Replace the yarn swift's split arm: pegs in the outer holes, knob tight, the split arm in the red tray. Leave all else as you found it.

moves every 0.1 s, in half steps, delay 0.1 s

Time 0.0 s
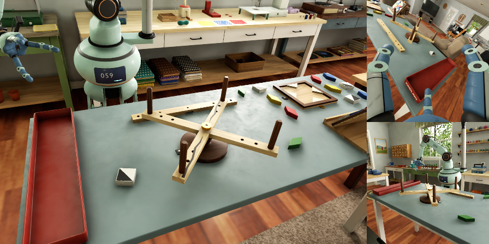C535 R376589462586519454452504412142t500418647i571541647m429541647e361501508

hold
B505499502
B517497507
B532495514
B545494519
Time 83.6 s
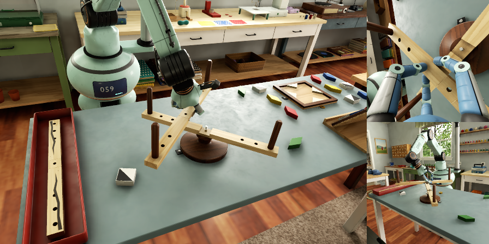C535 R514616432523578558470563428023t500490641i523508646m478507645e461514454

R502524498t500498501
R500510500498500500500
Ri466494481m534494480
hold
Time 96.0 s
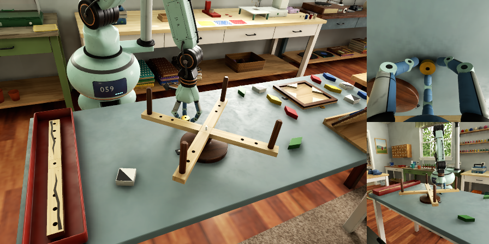C535 R511644461500600500581500558044t500470647i526515647m474515647e476502478

Rt500509500i493496500m507496500
Rt500503499i495497498m505497498
Rt500506496i490494494m510494494
Rt500511494i484491491m516490491
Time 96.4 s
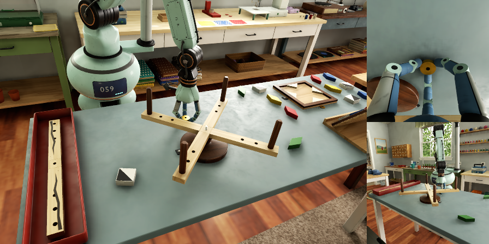C535 R511644461500600500581500558031t500477647i520512647m480512647e476502478

Rt500512494m515491492
Ri486492493
Rt500511495
hold
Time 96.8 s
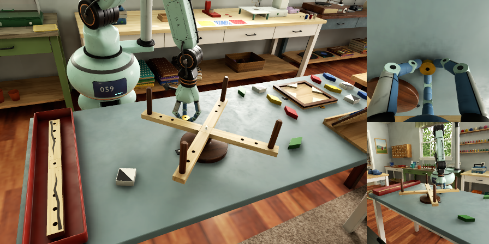C535 R511644461500600500581500558029t500477646i519511646m480511646e476502478

hold
R500486500
R502468496500496500500
R509452479500480500500
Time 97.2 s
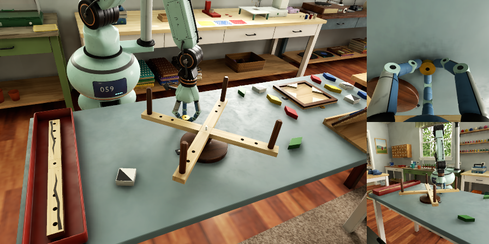C535 R511642461500600500581500559029t500477646i519511646m480511646e475500479

R514442461500460500500
R519440447500440500500
R523444443500428500500
R526448439500424500500
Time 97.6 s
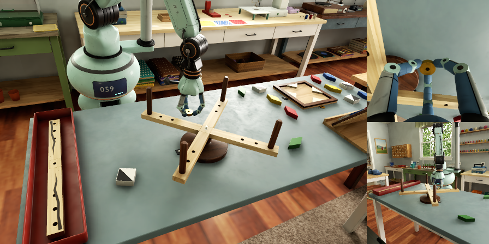C535 R514631453500600500562500579029t500477646i519511646m481511646e471496479

R524452437500424500500
R524452435500424500500
R526454435500424500500
R526458437500424500500
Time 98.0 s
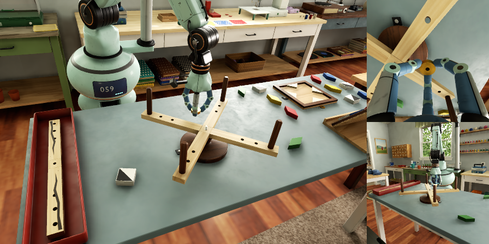C535 R520618438500600501502499600029t500477646i519511646m481511646e468497476

R524464437498428500500
R524470439498442500500
R521482447500460500500
R514500467500480500500
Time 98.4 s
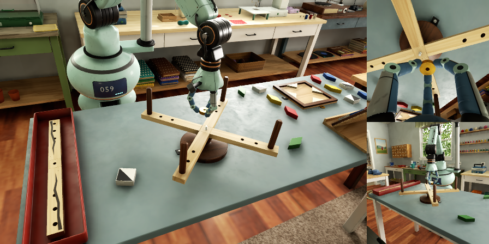C535 R525611425500600500456500590029t500477646i519511646m481511646e470502471

R507512486
R502510496
hold
hold
